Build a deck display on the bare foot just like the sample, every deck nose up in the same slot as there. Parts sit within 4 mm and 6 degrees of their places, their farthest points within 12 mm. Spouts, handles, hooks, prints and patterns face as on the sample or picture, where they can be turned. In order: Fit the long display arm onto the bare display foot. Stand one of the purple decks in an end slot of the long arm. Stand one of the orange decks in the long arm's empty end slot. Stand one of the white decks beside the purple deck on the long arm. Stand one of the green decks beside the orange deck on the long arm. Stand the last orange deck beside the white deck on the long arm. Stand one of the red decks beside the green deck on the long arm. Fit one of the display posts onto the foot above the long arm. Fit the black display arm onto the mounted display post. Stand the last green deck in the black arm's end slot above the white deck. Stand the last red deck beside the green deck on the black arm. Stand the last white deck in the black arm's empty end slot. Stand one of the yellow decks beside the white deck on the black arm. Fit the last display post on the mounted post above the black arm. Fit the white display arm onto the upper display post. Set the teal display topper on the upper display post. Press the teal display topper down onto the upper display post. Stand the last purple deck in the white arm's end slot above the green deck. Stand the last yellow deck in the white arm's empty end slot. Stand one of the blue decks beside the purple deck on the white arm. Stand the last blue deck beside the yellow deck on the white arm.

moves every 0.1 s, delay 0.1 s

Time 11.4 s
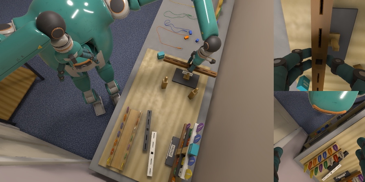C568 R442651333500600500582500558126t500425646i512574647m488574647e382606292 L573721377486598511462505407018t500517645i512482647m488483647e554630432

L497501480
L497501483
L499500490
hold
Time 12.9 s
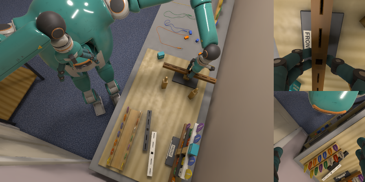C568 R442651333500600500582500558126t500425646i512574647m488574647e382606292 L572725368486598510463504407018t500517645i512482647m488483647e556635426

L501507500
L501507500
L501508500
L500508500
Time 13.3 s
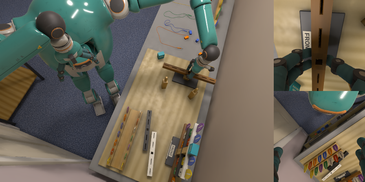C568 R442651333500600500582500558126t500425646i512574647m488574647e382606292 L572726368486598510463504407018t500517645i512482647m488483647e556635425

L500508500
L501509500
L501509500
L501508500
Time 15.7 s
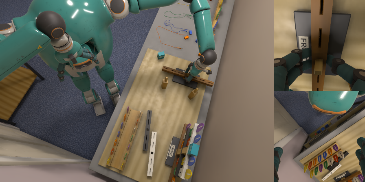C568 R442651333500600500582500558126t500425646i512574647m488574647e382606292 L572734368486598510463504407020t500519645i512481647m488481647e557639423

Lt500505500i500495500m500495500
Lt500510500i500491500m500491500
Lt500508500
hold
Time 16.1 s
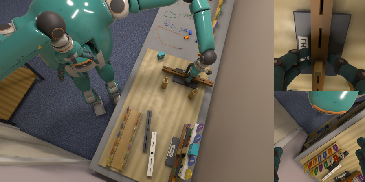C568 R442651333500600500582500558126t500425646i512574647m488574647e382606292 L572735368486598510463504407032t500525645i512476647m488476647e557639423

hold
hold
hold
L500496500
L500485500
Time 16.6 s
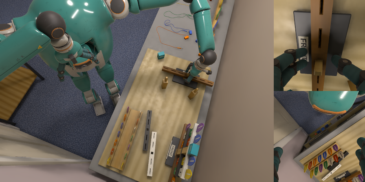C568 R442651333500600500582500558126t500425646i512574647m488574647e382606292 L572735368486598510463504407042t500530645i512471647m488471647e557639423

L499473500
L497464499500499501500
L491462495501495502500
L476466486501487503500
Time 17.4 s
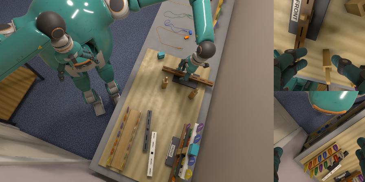C568 R442651333500600500582500558126t500425646i512574647m488574647e382606292 L554710358479598504496503400042t500530645i512471647m488471647e555631427

L451486471499473503500
L450490471499472503500
L449494471499472503500e503502482
L449497471498472503500
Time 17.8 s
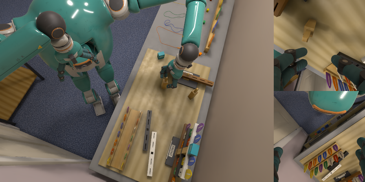C568 R442651333500600500582500558126t500425646i512574647m488574647e382606292 L532704344476597493536502407042t500530645i512471647m488471647e556632422

L449500471498472502500
L449502472498472502500
L448504471498472502500
L448505471497472502500
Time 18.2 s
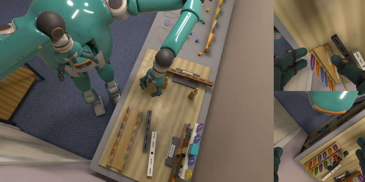C568 R442651333500600500582500558126t500425646i512574647m488574647e382606292 L510704331479596481571501429042t500530645i512471647m488471647e558635409

L449506472497472502500
L454509475497475501500e487516447
L464515480497480501500e485516455
L479522488498488501500
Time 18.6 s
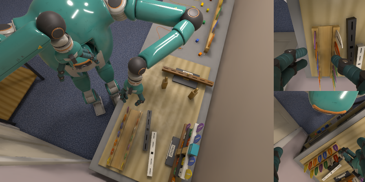C568 R442651333500600500582500557126t500425646i512574647m488574647e382606292 L489707318487595470592500460042t500530645i512471647m488471647e554643386

L493525496499494501500
L500514499
hold
L500500500
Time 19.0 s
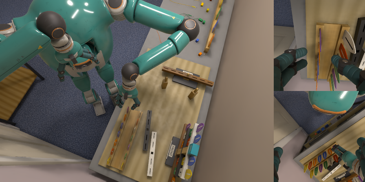C568 R442651333500600500582500558126t500425646i512574647m488574647e382606292 L485715316489594468595500468042t500530645i512471647m488471647e552649379

hold
L500503500t500495500i500506499m500506499
L500513500500501500500
L500522501t500495500i500506500
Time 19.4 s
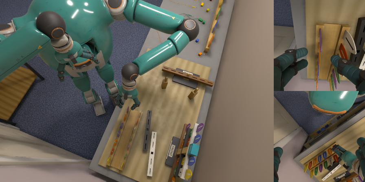C568 R442651333500600500582500558126t500425646i512574647m488574647e382606292 L485716316489594468595500468037t500527645i512473647m488473647e552650379

L500525501t500495500i500505500m500505500
L499522500t500495500i500504500
L500516499t500495500i500505500m500504500
L500509500t500495500i500505500m500504500e499502499
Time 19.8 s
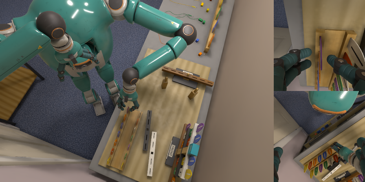C568 R442651333500600500582500558126t500425646i512574647m488574647e382606292 L485726316488594468595501468025t500521645i512479646m488479646e551656379

L500504501t500495500i500505500m500504500
Lt500495500i500505500m500504500
L500500500t500495500i500505500m500504500
Lt500495500i500505500m500504500
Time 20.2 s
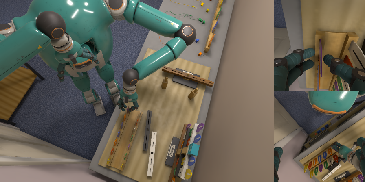C568 R442651333500600500582500558126t500425646i512574647m488574647e382606292 L485728317489594468595500468014t500515645i512485647m488483646e551657378

Lt500495500i500505500m500504500
Lt500495500i500505500m500504500
Lt500495500i500505500m500504500
Lt500495500i500505500m500504500
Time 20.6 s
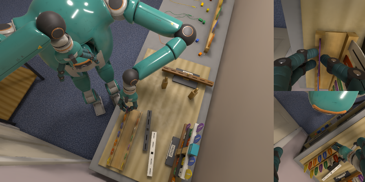C568 R442651333500600500582500558126t500425646i512574647m488574647e382606292 L485728316489594468595500468003t500509645i512491647m488488646e551657378

Li500505500m500504500
Lt500501500i500500499m500504500
Li500500499m500505500
L500497500t500495498i500505498m500502499
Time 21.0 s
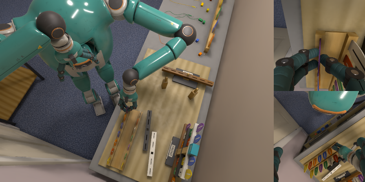C568 R442651333500600500582500558126t500425646i512574647m488574647e382606292 L485728316489594468595500468000t500509646i512492647m488491647e551657378

L500488500t500489495i500509497m500503498
L504479502499499500500t500484493i500512496m500506496
L515476506500496500500m500509496
L529480511501492500500t500487494
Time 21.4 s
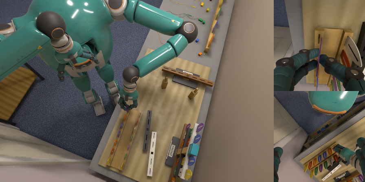C568 R442651333500600500582500558126t500425646i512574647m488574647e382606292 L486721317489594467595500469000t500506645i512493647m488491646e552654379

L545486515500486501500i500511495m500510496e515478542
L556491519500482501500e514477552
L560493520500480501500e509478554
L560494520500479501500e505478553
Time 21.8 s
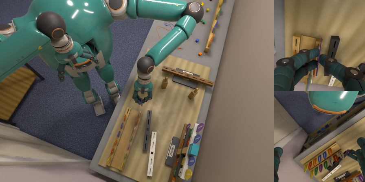C568 R442651333500600500582500558126t500425646i512574647m488574647e382606292 L507715324496594466600501491000t500506645i512493647m488491646e557645397

L560495521500478501500e500478547
L560495522500478501500
L559494523500477500500
L559493524500477500500
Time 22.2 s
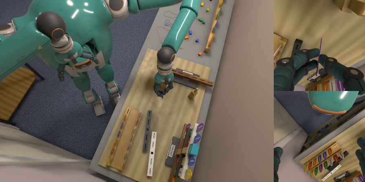C568 R442651333500600501582500558126t500425646i512574647m488574647e382606292 L534713334506594466597503525000t500506645i512493647m488491646e557635418

L559494524500477501500
L559494522499476501500
L559495521499476500500
L560496520500476500500
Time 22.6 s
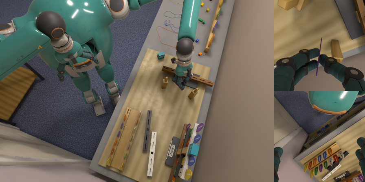C568 R442651333500600500582500558126t500425646i512574647m488574647e382606292 L561710345517594469582504558000t500506645i512493647m488491646e553628432

L561498518500476500500
L561500516499476500500
L560502513499477500500
L553506510499479500500
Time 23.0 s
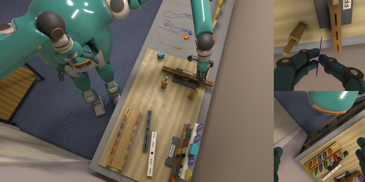C568 R442651333500600500582500558126t500425646i512574647m488574647e382606292 L588710354526594477555505583000t500506645i512493647m488492646e552626434

L536513506499486500500
L519516503500492500500
L507509501500497500500
Lt500488494i500512494
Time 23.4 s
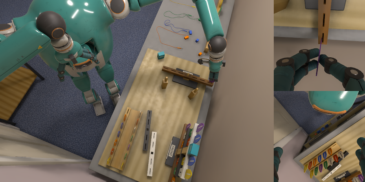C568 R442651333500600500582500558126t500425646i512574647m488574647e382606292 L602715356529594482539506592000t500506645i512493647m488492646e554631430

L500500500
hold
L500501500500499500500
L500501501499497501500
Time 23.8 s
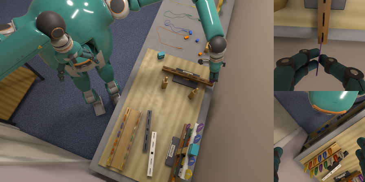C568 R442651333500600500582500558126t500425646i512574647m488574647e382606292 L602715356530594481539506592000t500506645i512494647m488491646e555631430

L500501502499496501500
L500501502499495501500
L500502502499495501500
L500504501
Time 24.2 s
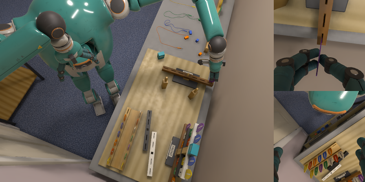C568 R442651333500600500582500558126t500425646i512574647m488574647e382606292 L602716357529594482532508594000t500506645i512494647m488491646e555631430

L500505500
L500505500
L500505500
L500506500
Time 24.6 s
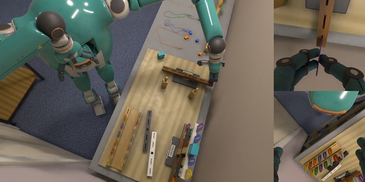C568 R442651333500600500582500558126t500425646i512574647m488574647e382606292 L602718357529594482531509595000t500506645i512494647m488491646e555632430

L500506500
L500505499
L500505499
L500504500
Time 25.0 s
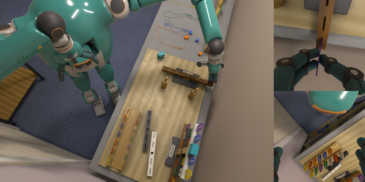C568 R442651333500600500582500558126t500425646i512574647m488574647e382606292 L602720357529594482531508595000t500506645i512494647m488491646e555633429

hold
hold
L500501500t500490495i500510495m500508496
Lt500496498i500504498m500503498
L500501500t500501500i500499500m500499500
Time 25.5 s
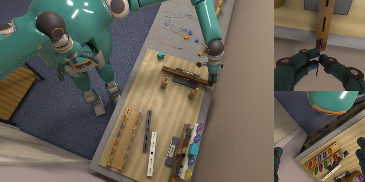C568 R442651333500600500582500558126t500425646i512574647m488574647e382606292 L602721357529594482531509595000t500506645i512494647m488492646e555634429

L500498500t500502500i500498500m500498500
L500486500t500503500i500497500m500497500
L499473500t500504500i500496500m500496500
L493467498500502500500t500511500i500490500m500490500
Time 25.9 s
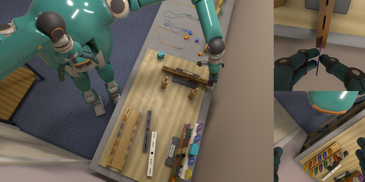C568 R442651333500600500582500558126t500425646i512574647m488574647e382606292 L602717357529594482531509595002t500509646i512491647m488489646e555633429

L485469494500505499500t500512500i500489500m500490501
L468479488501512498500m500493501
L452489481501519498500m500497500
L444495478500521498500
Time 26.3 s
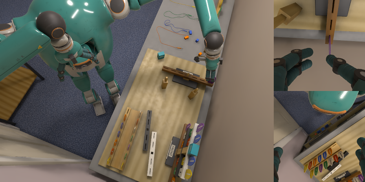C568 R442651333500600500582500558126t500425646i512574647m488574647e382606292 L591706353529593479544507590024t500521646i512480647m488479647e553627433

L441497477500522498500
L440499476500523499500
L441500476500523499500e504504487
L442500476500522499500e505504481
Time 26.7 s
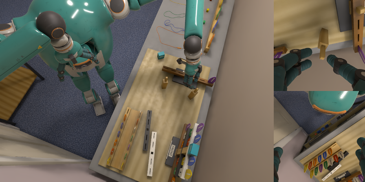C568 R442651333500600500582500558126t500425646i512574647m488574647e382606292 L565705342522593470571506570026t500522646i512479647m488479647e553627432

L441500475500522499500e507509478
L441500476500522499500e507513474
L441502476500523499500e507514469
L442499475498523498500
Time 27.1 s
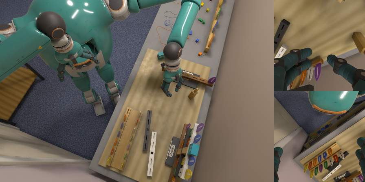C568 R442651333500600500582500557126t500425646i512574647m488574647e382606292 L539705331513592464591504542026t500522646i512479647m488479647e556631422

L441501475499522499500
L441502475499522500500
L442501475499522499500e496515452
L442502475499522499500e492514449
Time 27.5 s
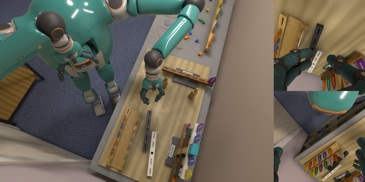C568 R442651333500600500582500558126t500425646i512574647m488574647e382606292 L513705319501591459600503508026t500522646i512479647m488479647e558639404

L442503475498522499500e488515449
L445506477498521499500e485516453
L452509480498518500500e484515459
L470519487499512500500e488517474
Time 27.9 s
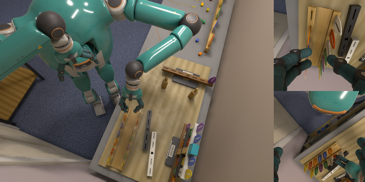C568 R442651333500600500582500558126t500425646i512574647m488574647e382606292 L488707308489590459597500476026t500522646i512479647m488479647e553645382

L487525495499505500500e494518489
L497515498
L500507501
L500501500
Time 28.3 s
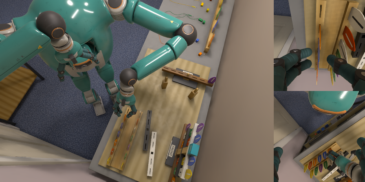C568 R442651333500600500582500558126t500425646i512574647m488574647e382606292 L482714306486590459595500469026t500522646i512479647m488479647e550651374

hold
L500502500500501500500t500495500i500505500m500504500
L500511501i500506500m500505500
L500521501500501500500t500494500i500506500m500505500
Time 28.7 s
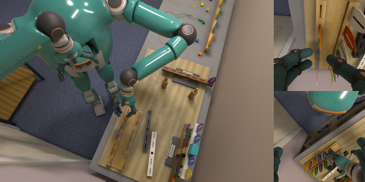C568 R442651333500600500582500558126t500425646i512574647m488574647e382606292 L482715305486590458595500468022t500520646i512481647m488481647e550652374

L499526501500501500500t500494500i500506500m500505500
L500524500t500495500i500506500m500505500
L500517500t500494500i500506500m500505500
L500510500t500494500i500506500m500505500
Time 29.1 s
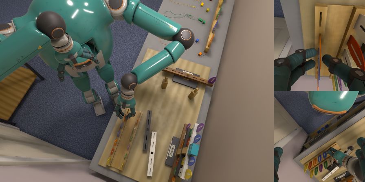C568 R442651333500600500582500558126t500425646i512574647m488574647e382606292 L482726306485590459594500467008t500513646i512488647m488487647e549659375

L500505500t500495500i500506500m500505500
Lt500495500i500505500m500505500
Lt500499500i500501499m500505500
Lt500497498i500504498m500501499
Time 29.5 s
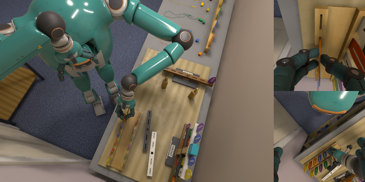C568 R442651333500600500582500558126t500425646i512574647m488574647e382606292 L481728306485590459594500467000t500508646i512492648m488492647e549660375

Lt500492496i500508497m500504498
L500498500t500487493i500511495m500507496
L500489500t500486493i500512495m500509496e501490499
L501480501500501500500t500487494e503483501
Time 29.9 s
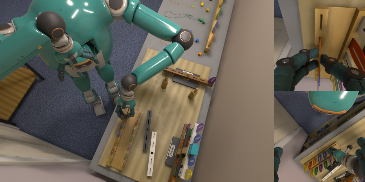C568 R442651333500600500582500558126t500425646i512574647m488574647e382606292 L481727306485590459594500467000t500507645i512493647m488492646e549660375

L507477507500505500500
L514478516500511501500
L524483528501518501500
L532489538501524501500
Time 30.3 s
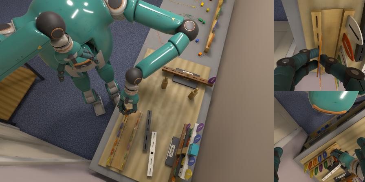C568 R442651333500600500582500558126t500425646i512574647m488574647e382606292 L486717311480590461590501456000t500507645i512494647m488492646e552652380

L536493542501527501500
L536495542501528500500
L535496541501528500500
L534496541501528501500
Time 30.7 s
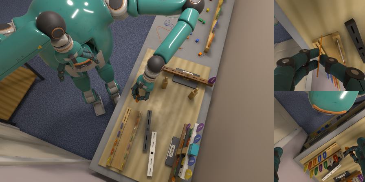C568 R442651333500600500582500558126t500425646i512574647m488574647e382606292 L501714330466590473566502425000t500507645i512494647m488492646e558641405

L535495541501529501500
L536496542501530500500
L536496542501530500500
L536496542501529500500
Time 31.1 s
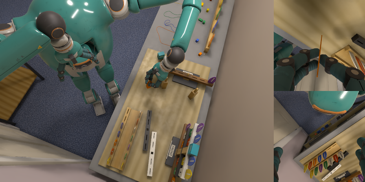C568 R442651333500600500582500558126t500425646i512574647m488574647e382606292 L516712349457590490529503404000t500507645i512494647m488492646e557634422

L536497542501529500500
L536498542501529500500
L536499541501528500500
L534501538501527500500
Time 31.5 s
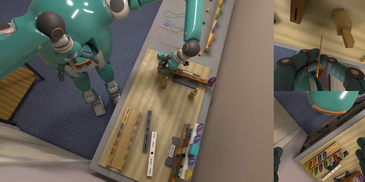C568 R442651333500600500582500558126t500425646i512574647m488574647e382606292 L532711368457590510486504401000t500507645i512494647m488492646e554629431

L525507528501520500500
L514514516501512499500
L506512506
L502505501
